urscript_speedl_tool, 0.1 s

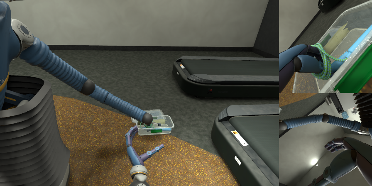R 60 555 610, 56 -22 80, -83 -12 55, 116, tips 15 -27 139, 23 111 142, 6 111 142, -10 112 138. L 108 970 1193, 1 98 17, -7 18 -98, 38, tips 15 -14 144, 23 -67 142, 6 -68 142, -10 -68 137. Camera 1001, 2 47 88, 100 -4 0

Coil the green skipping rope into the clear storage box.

speedl(in_tool([0.000, 0.000, 0.000, 0.00, 0.00, 0.00]), a=5) # right
rq_move(0) # right
set_thumb([0.000, 0.000, 0.000]) # right
set_index([0.000, 0.000, 0.000]) # right
set_middle([0.000, 0.000, 0.000]) # right
set_ring([0.000, 0.000, 0.000]) # right
speedl(in_tool([0.000, -0.010, -0.061, 0.00, 0.00, 0.00]), a=5) # left
rq_move(157) # left
set_thumb([0.000, 0.000, 0.000]) # left
set_index([0.000, 0.000, 0.000]) # left
set_middle([0.000, 0.000, 0.000]) # left
set_ring([0.000, 0.000, 0.000]) # left
